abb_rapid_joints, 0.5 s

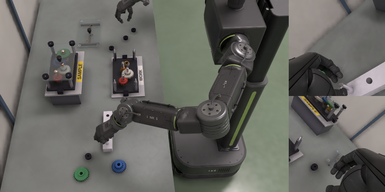R joints 121 65 -124 127 65 -56 60, 481 -223 152, 0 0 -100, 98 18 0, 20, tips 13 23 105, 20 55 105, 6 56 105, -8 34 55, -18 33 50. L joints 107 66 -124 99 62 -46 57, 568 374 75, 0 0 -100, -99 -17 0, 19, tips 13 -25 104, 20 -56 105, 5 -56 104, -8 -34 55, -18 -33 49. Torso joints 711. Base. Camera 457 1000 1173, -3 -60 -80, -100 5 0
T_ROB_R: MoveAbsJ [120.9,65.4,-123.5,127.3,64.6,-55.9,60.4], vmax, fine, tool0;
T_ROB_R: g_MoveTo 20.0;
T_ROB_R: Set_thumb [12.7,22.9,104.6];
T_ROB_R: Set_index [20.1,55.4,105.1];
T_ROB_R: Set_middle [5.5,55.6,105.3];
T_ROB_R: Set_ring [-8.1,33.6,55.4];
T_ROB_R: Set_little [-18.3,32.6,49.8];
T_ROB_L: MoveAbsJ [106.6,66.2,-123.7,98.6,61.7,-45.6,57.3], vmax, fine, tool0;
T_ROB_L: g_MoveTo 18.6;
T_ROB_L: Set_thumb [13.0,-24.8,103.9];
T_ROB_L: Set_index [19.9,-56.1,105.1];
T_ROB_L: Set_middle [5.1,-55.9,104.4];
T_ROB_L: Set_ring [-8.0,-33.6,54.7];
T_ROB_L: Set_little [-17.7,-32.9,49.3];
Set_torso [710.6];
Set_base [0.0,0.0,0.0];

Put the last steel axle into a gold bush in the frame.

T_ROB_R: g_MoveTo 20.1;
T_ROB_R: Set_thumb [12.7,22.8,104.7];
T_ROB_R: Set_index [20.1,55.4,105.8];
T_ROB_R: Set_middle [5.5,55.6,105.5];
T_ROB_R: Set_ring [-8.1,33.6,55.5];
T_ROB_R: Set_little [-18.1,32.6,49.9];
T_ROB_L: MoveAbsJ [105.6,66.1,-123.8,98.0,61.3,-44.4,57.2], vmax, fine, tool0;
T_ROB_L: g_MoveTo 17.1;
T_ROB_L: Set_thumb [12.6,-27.0,104.5];
T_ROB_L: Set_index [20.2,-52.1,105.3];
T_ROB_L: Set_middle [5.1,-51.7,105.4];
T_ROB_L: Set_ring [-9.0,-33.6,55.4];
T_ROB_L: Set_little [-17.7,-33.0,50.2];
Set_base [0.0,-0.1,0.0];
